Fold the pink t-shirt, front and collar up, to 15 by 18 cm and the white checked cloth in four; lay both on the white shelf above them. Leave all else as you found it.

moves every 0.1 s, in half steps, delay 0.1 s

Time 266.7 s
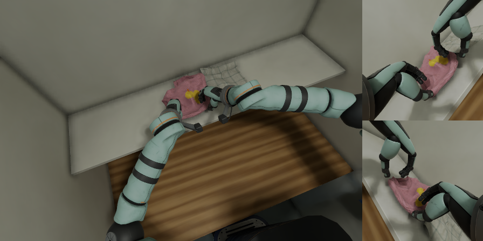C558 R507642356477597512439476576027t512519605i517559605m504558605e606615322 L481642346507597525513523404027t512480605i518441605m503441605e449634252

R533472507 L487472487
R533476507 L487474487
R528482505 L489480491
R520488504 L495488493
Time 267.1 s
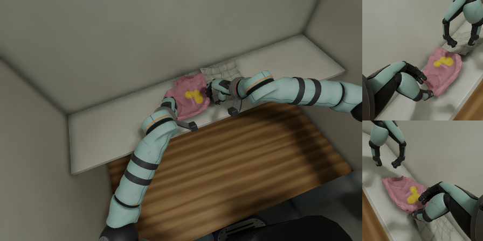C558 R514637357477597512439476576027t512520605i517559605m504558605e612613323 L478637344507597525513523404027t512480605i518441605m503441605e447631250

R510492501 L498492496
hold
hold
hold
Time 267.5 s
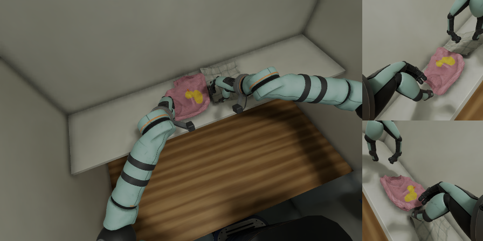C558 R515636358477597512439476576027t512520605i517559605m504558605e612612323 L477636343507597524513523404027t512480605i518441605m503441605e447630249

Lt504498500i500496500m500499501
Lt524487497i501481500m500488503
Lt540470487i503462494m500467502
Lt539456473i504448479m500444489
Lt517450464i503462480m501447480
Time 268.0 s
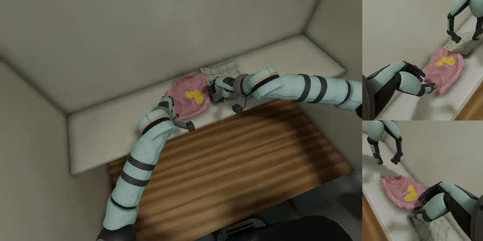C558 R515636358477597512439476576027t512520605i517559605m504558605e612612323 L477636343507597524513523404037t552455594i520403600m503407607e447630249

Lt494458468m501466480
Lt491477481i501492493
Lt490489492i501495494m500494494
hold
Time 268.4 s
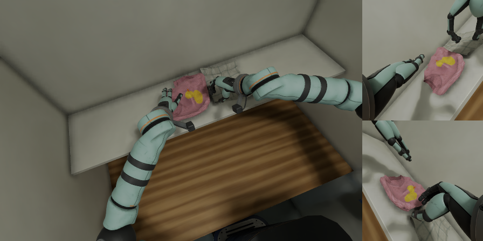C558 R515636358477597512439476576027t512520605i517559605m504558605e612612323 L477636343507597524513523404025t551416563i522382584m504373588e447630249

L504498500i500498498
L507498507500504502500t498499500
L510498517502510504500
L513502528504516504500
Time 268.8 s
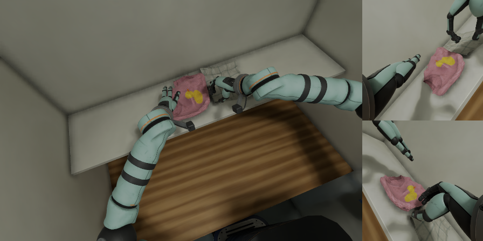C558 R515636358477597512439476576027t512520605i517559605m504558605e612612323 L477636345507597524511524403025t547413562i522379581m504371586e448631251

L517504532506518505500
L517504532506518505500
L515504530505518507500
L515504530505518507500
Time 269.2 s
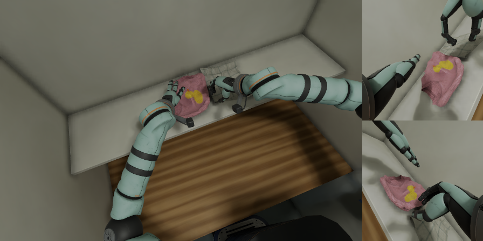C558 R515636358477597512439476576027t512520605i517559605m504558605e612612323 L480638352507596527496527404025t547412562i522379581m504371586e451632256

L515506530506518505500
L515506530506520505500
L515506528506520505500
L515506528504518502500
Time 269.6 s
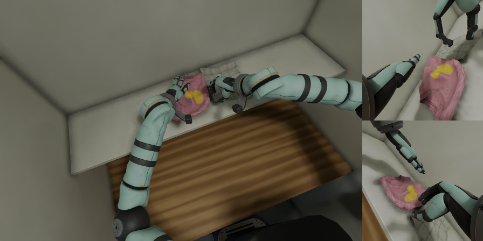C558 R515636358477597512439476576027t512520605i517559605m504558605e612612323 L483640359507595529481530406025t547412562i522379581m504371586e455633261

L515506530504518500500
L515508530504518500500
L515508530504520500500
L515508530504520498500
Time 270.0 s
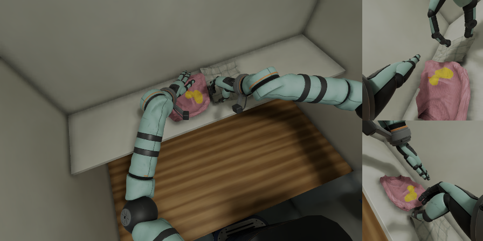C558 R515636358477597512439476576027t512520605i517559605m504558605e612612323 L486643367511595530467532411025t547412562i522379581m504371586e461633267

L513510530502518498500
L511512527502518500500
L510516521504520500500
L508516517504520498500
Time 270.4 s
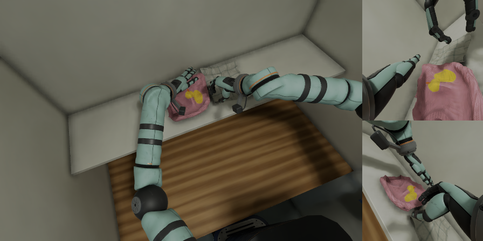C558 R515636358477597512439476576027t512520605i517559605m504558605e612612323 L488646374517594530453534419025t547412562i522379581m504371586e467632273

L507524511502514498500
L505532507502506500500
L504540502
L504546500
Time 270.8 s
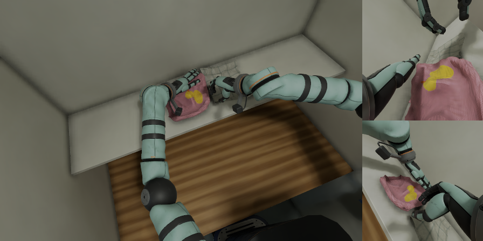C558 R515636358477597512439476576027t512520605i517559605m504558605e612612323 L489653377520593529448536423025t547412562i522379581m504371586e472634275

L502546500
L502544500
L502536498
L504522498
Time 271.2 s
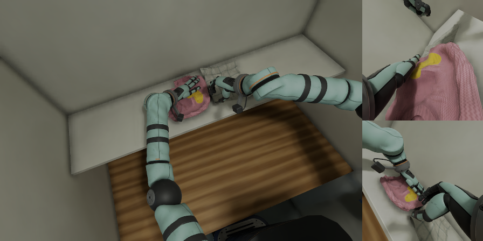C558 R515636358477597512439476576027t512520605i517559605m504558605e612612323 L489664377520593529448536423025t547412562i522379581m504371586e474637275

L502510498
L500502496
L502498496
hold
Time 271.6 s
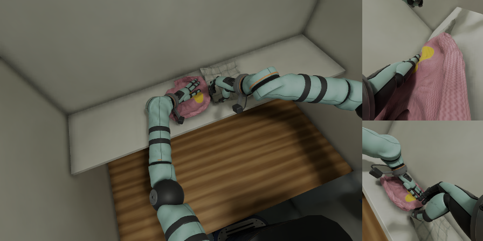C558 R515636358477597512439476576027t512520605i517559605m504558605e612612323 L489666377520593530448536423025t547412562i522379581m504371586e475638275

hold
L502498496
L502502496500502500500i501501500
L502506496
L502506496
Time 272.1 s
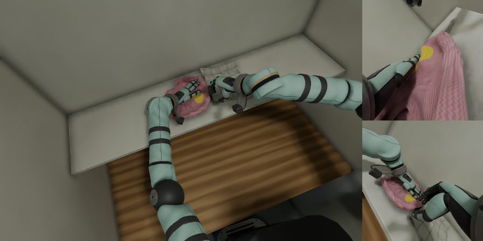C558 R515636358477597512439476576027t512520605i517559605m504558605e612612323 L489667377520593530447536423025t547412562i523380581m504371586e475638276

L502508496
L502508496
L502508496t500500501i500501501
L504510496
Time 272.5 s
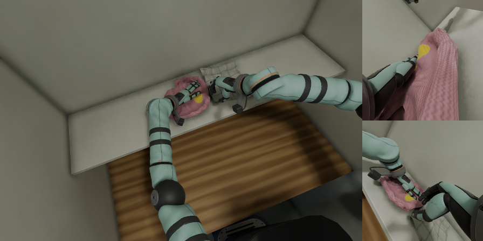C558 R515636358477597512439476576027t512520605i517559605m504558605e612612323 L489669377521593530447536423025t547412562i523379579m504370585e476639275

L504510498m500501501
L502496498500500500500t499500501i500503504m500502502
Lt498500501
Lt501501501i500503504
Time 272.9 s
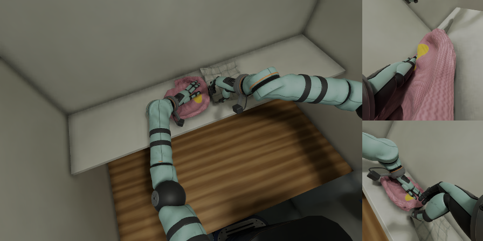C558 R515636358477597512439476576027t512520605i517559605m504558605e612612323 L489669377521593531448537423025t546412562i523379580m503371585e476639275

hold
Li500503504m500501502
L502500496498500502500
L502498496
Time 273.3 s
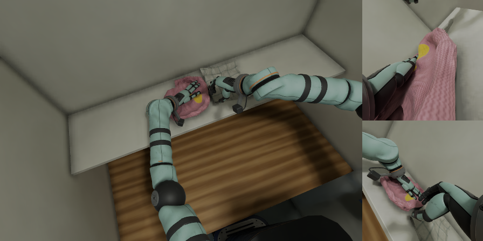C558 R515636358477597512439476576027t512520605i517559605m504558605e612612323 L489669377521593530448537423025t546413563i523379581m503371585e476639275

L502492498498502504500
L502482498i499503503m501501501
L502468496498500502500m501501500
L501456494498500502500
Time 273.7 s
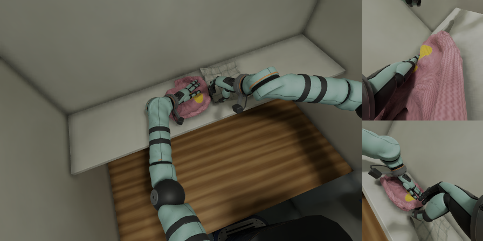C558 R515636358477597512439476576027t512520605i517559605m504558605e612612323 L489665377520593529447536423023t547413563i522382584m504372587e475638276

L501448492498498504500t500500499i500499499m500500499
L501446492496496504500i501498497m499499499
L499446490496496502500i501498497
L495450489498494502500
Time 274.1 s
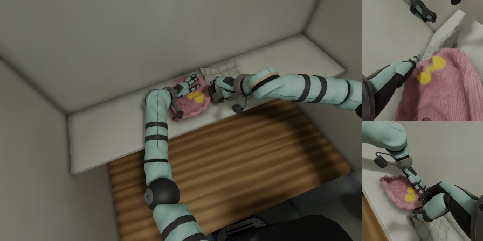C558 R515636358477597512439476576027t512520605i517559605m504558605e612612323 L488653376517595527448532421025t547413562i523380582m503371585e472633275

L493458489498492502500
L493464491496488502500
L489468491496486502500i500500501
L487472489496484502500
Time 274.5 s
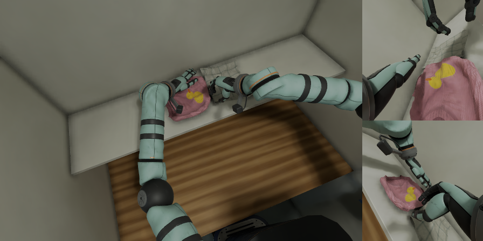C558 R515636358477597512439476576027t512520605i517559605m504558605e612612323 L486647374514596526455530416025t547413562i523380581m503371586e468630274

L485474486496482502500i500499500
L481474486496482502500
L479476488496482502500
L477478488496482504500i500501500
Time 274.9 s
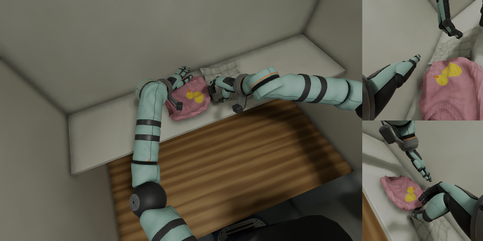C558 R515636358477597512439476576027t512520605i517559605m504558605e612612323 L481642372509597524467526409025t547413562i523379581m503371586e464628272

L473480485496482504500
L471482485496484502500
L470484483496484502500
L468484483496482502500
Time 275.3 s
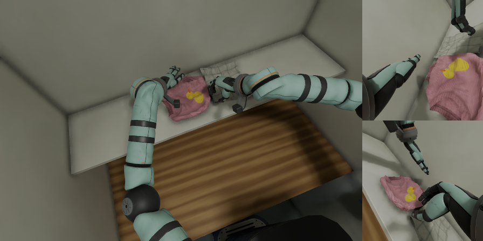C558 R515636358477597512439476576027t512520605i517559605m504558605e612612323 L474638369505597522479523405025t547413562i523380581m503371586e460626269

L465488484496482502500
L467490485498484502500
L477494488498488502500
L485496492498492502500
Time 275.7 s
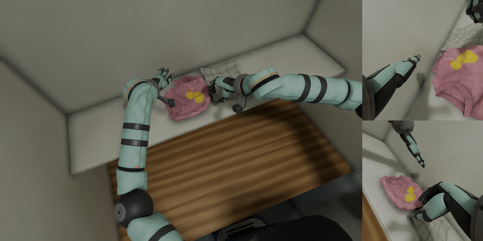C558 R515636358477597512439476576027t512520605i517559605m504558605e612612323 L466637366501598520490520403025t547413562i523380581m503371586e457624266

L494496495
hold
hold
Li499502503
Lt502501501i499515511m500508507
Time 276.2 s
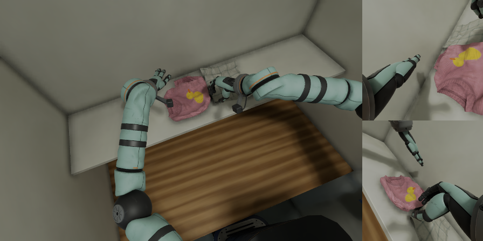C558 R515636358477597512439476576027t512520605i517559605m504558605e612612323 L465637366500598520492520402025t547413562i523380582m503371586e457624266

Lt505503502i497535513m501529515
Lt506505503i497543506m501547511
Lt504505504i498535496m500544501
Lt504504503i500517495m500526495
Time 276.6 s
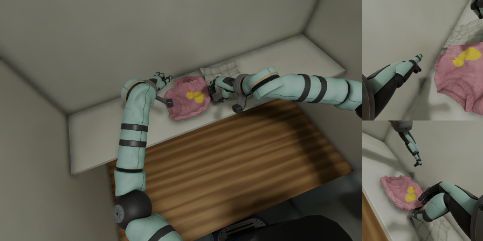C558 R515636358477597512439476576027t512520605i517559605m504558605e612612323 L465637366500598520492520402000t552417565i519425592m504417599e457624266

Lt502502502i500507496
Lm500505497
hold
Rt504502500i501503501m500501500
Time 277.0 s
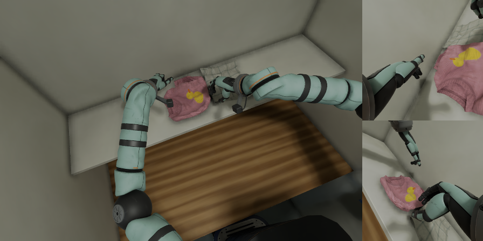C558 R515636358477597512439476576027t512520605i517559605m504558605e612612323 L465637366501598520492520402000t554419567i519432588m504429594e457624266

Rt524513497i501519500m500510502
Rt540530487i503541492m500535501
Rt538544473i504548482m500550494
Rt517550464i503540477m500555479
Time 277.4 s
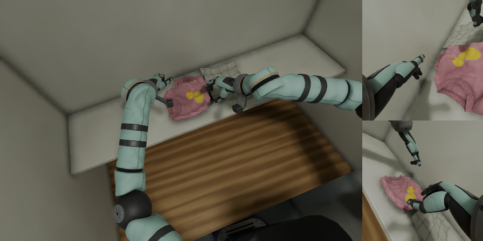C558 R515636358477597512439476576036t552546594i520597599m503592607e612612323 L465637366501598520492520402000t554419567i519432588m504429593e457624266

Rt495542468i502522484
Rt487526480i501510491
Rt491511492i501504496m500506494
Rt495503499i500502498m500503497
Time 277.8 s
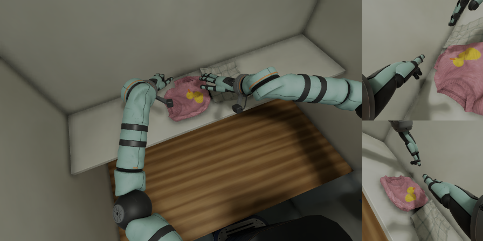C558 R515636358477597512439476576024t549587562i522619582m503627587e612612323 L465637366501598520492520402000t554419567i519432588m504429593e457624266

R504500496502498500500 L504494500
R505506492502494498500t498500501 L508492505500500498500
R507514489504490496500 L513490511502498496500
R508522485506486497500 L518486518505498494500
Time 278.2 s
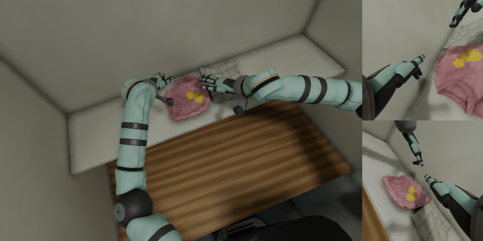C558 R516638357478597513436476573025t546587563i522621581m503629586e614614324 L466636368502598520493520402000t554419567i519432588m504429593e458623268

R508526483509482495500 L520488520503498492500
R506526485509480495500 L522490520503498490500
R503524486508480497500 L520492520505496492500
R503522488506480501500 L518498518505496492500
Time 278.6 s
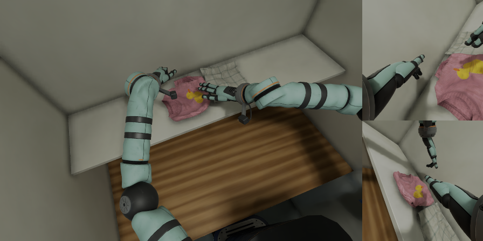C558 R516645354479596516425474561025t546587563i522621581m503629586e616618324 L470635373508597523496523403000t554419567i519432588m504429593e462622271

R503522492502478504500 L516502516503496492500
R501520494502478504500 L516504516503494492500
R499520492502478504500 L518504516503494492500
R499520492502478504500 L518506516503496492500
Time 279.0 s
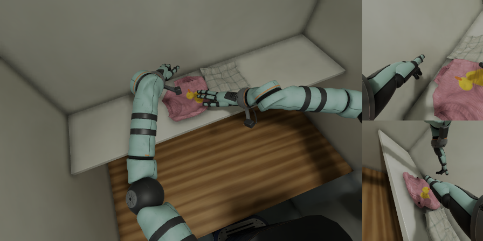C558 R516650352474596514417470547025t546587563i522621581m503629586e619622323 L474636377513596525501525403000t554419567i519432588m504429593e465623274

R497522494504480504500 L520508518503496492500
R493524493502478504500 L522510520503496494500
R485526490502478502500 L528518521502498496500
R475532487500480502500 L536526526
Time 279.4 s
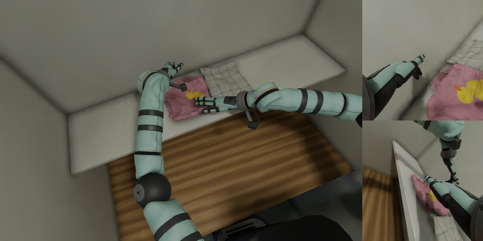C558 R512657351469595511410468530025t546587563i522621581m503629586e619625322 L480641383517595527505526404000t554419567i519432588m504429593e470624277

R475536489500484502500 L532532521
R483540492500490500500 L519536510
R491536493500494500500 L510532503
R497526494 L504522498
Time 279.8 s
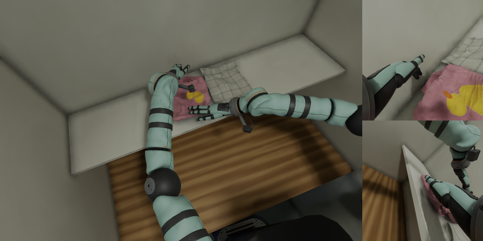C558 R509665350468595508408467524025t546587563i522621581m503629586e614630321 L483648387517595527505527404000t554419567i519432588m504429593e475626280

R501514494 L504512496
hold
hold
hold
hold
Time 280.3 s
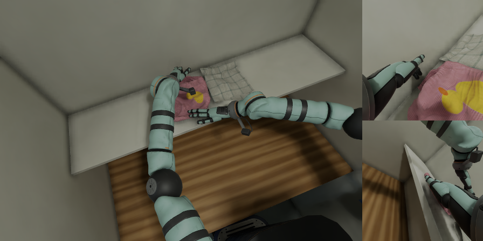C558 R509667350468594508408467523025t546587563i522621581m503629586e614632320 L484650387517595527505527404000t554419567i519432588m504429593e475627280

hold
hold
hold
hold
hold
hold
R502498498
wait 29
L502502496
L502508496
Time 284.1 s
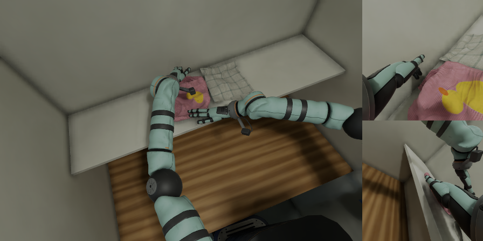C558 R509667350468594508408467523025t546587563i522621581m503629586e614632320 L483651387517595527505527404000t554419567i519432588m504429593e475627280

L502516496
R502498498 L502522496500498500500
R502500498 L502526496
L502526496
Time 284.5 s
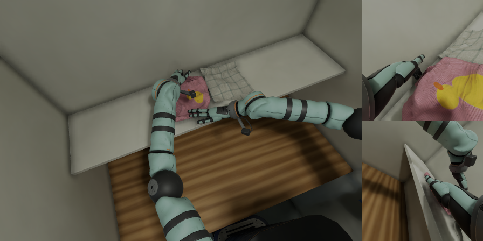C558 R509668350468594508408467523025t546587563i522621581m503629586e614632320 L483656386517595527506526404000t554419567i519432588m504429593e476630279

R502498496 L502524496
R502498496 L502522496
L502516496
L502508496
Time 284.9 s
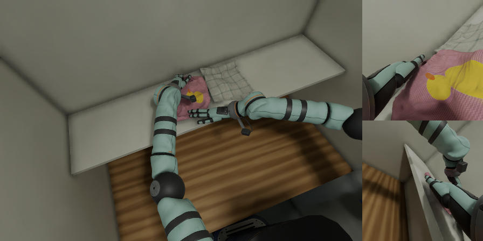C558 R509668350468594508408467523025t546587563i522621581m503629586e614632320 L483661387517595527506527404000t554419567i519432588m504429593e476632279

L502502496
hold
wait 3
R500498498
hold
